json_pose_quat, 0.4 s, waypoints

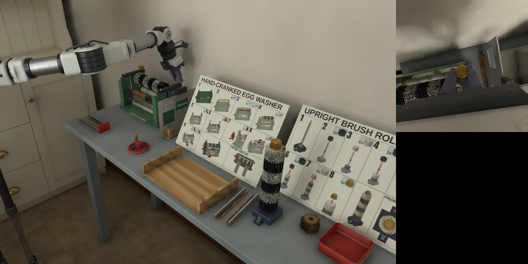R 947 147 979, 31 14 -94, 43 -90 1, 27. Base. Camera 572 -1267 1529, 27 83 -49, 95 -32 0
{"arm": {"position": [0.947, 0.147, 0.979], "rotation": [0.033, -0.960, -0.220, -0.168], "gripper": 0.027}, "base": [0.000, 0.000, 0.000]}

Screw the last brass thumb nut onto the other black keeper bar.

{"arm": {"position": [0.947, 0.147, 0.973], "rotation": [0.028, -0.960, -0.221, -0.171], "gripper": 0.037}, "base": [0.000, -0.001, 0.000]}
